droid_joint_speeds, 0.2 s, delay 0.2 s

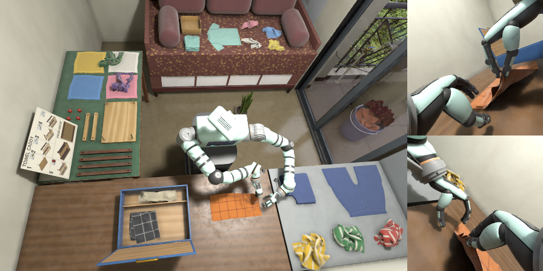R joints 105 -6 -87 79 70 -109 141, 445 235 80, 27 3 -96, 95 13 27, 0, tips 11 33 105, 15 43 105, 4 41 105. L joints 13 63 -8 99 140 -52 -32, 486 287 41, 5 -64 -77, -75 48 -45, 44, tips 13 -11 104, 18 -67 105, 3 -67 105. Torso joints 163. Base. Camera 722 -301 1580, -44 13 -89, 11 99 9

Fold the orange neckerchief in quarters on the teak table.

[0.00, 0.00, 0.00, 0.00, 0.00, 0.00, 0.00, 1.00, 0.000, 0.000, 0.000, 0.000, 0.000, 0.000, 0.000, 0.000, 0.000, -0.03, -0.07, -0.08, 0.12, -0.17, 0.16, 0.00, 0.45, 0.000, 0.000, 0.000, 0.000, 0.000, 0.000, 0.000, 0.000, 0.000, 0.000, 0.000, 0.000, 0.00]
